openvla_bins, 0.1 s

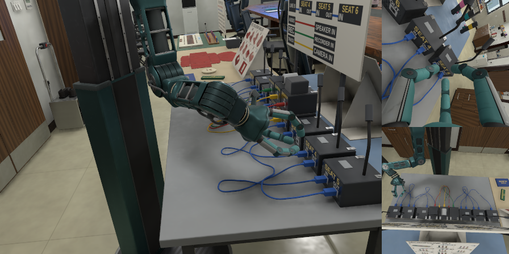R 254 33 728, 91 38 17, 20 -3 -98, 29, tips 0 -23 152, 19 11 152, -20 11 152. Base. Camera 508, -10 -90 -43

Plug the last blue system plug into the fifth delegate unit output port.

127 127 130 128 128 128 50 128 128 128 128 128 128 128 128 128 128 128 128
